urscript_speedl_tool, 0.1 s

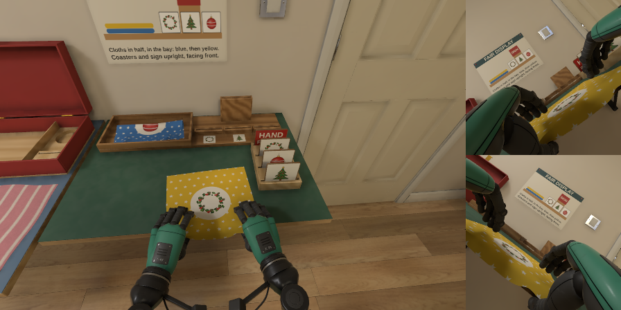R 30 526 317, -26 65 71, -24 -76 61, 49, tips 15 15 125, 21 79 125, 4 78 126, -12 80 122, -27 81 109. L -110 527 301, 12 64 76, -10 77 -64, 49, tips 15 -15 124, 21 -79 125, 4 -79 125, -13 -79 121, -27 -80 109. Base. Head -6 35. Camera 530, 1 67 74, 100 -1 0

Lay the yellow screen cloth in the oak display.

speedl(in_tool([-0.001, 0.017, -0.029, 0.14, 0.02, 0.02]), a=5) # right
rq_move(146) # right
set_thumb([0.001, -0.016, -0.005]) # right
set_index([0.000, -0.012, 0.000]) # right
set_middle([0.000, -0.016, 0.000]) # right
set_ring([0.000, -0.017, 0.000]) # right
set_little([0.000, -0.013, 0.000]) # right
speedl(in_tool([-0.005, -0.018, -0.028, -0.11, 0.00, 0.00]), a=5) # left
rq_move(146) # left
set_thumb([0.001, -0.015, 0.000]) # left
set_index([0.000, 0.012, 0.000]) # left
set_middle([0.000, 0.012, 0.000]) # left
set_ring([0.000, 0.012, 0.000]) # left
set_little([0.000, 0.020, 0.000]) # left
set_base([0.000, 0.000, 0.00])
set_head([0.00, 0.00])
